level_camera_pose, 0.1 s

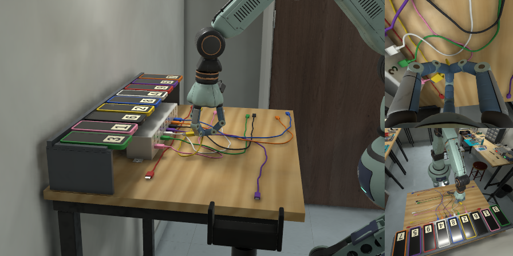R 31 418 1228, -6 100 3, 50 5 -87, 0, tips 0 -7 132, 7 4 132, -5 4 133. Base. Camera 474, 0 31 95, 100 -1 0
R508605557494600503550505413000t500500500i500500500m500500500 B500500500

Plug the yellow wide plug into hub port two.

R503607563495600504548506412012t500516487i479488479m520487479
